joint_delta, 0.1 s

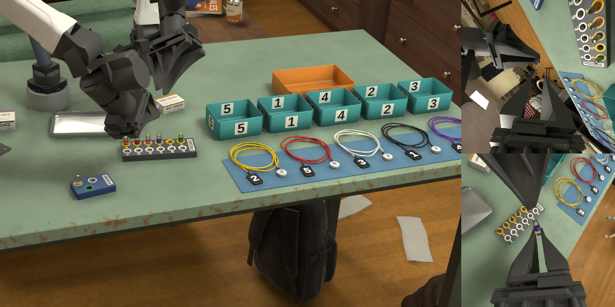R joints 19 3 115 36 60 101, 373 -65 127, 19 59 -78, 93 14 33, 11. L joints 41 -5 121 8 85 49, 354 -15 160, 58 -61 -55, 15 74 -66, 23. Camera 1239 -1146 882, -45 72 -52, 83 55 5

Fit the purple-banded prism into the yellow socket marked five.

R500500500500500500490 L502505500491501502500
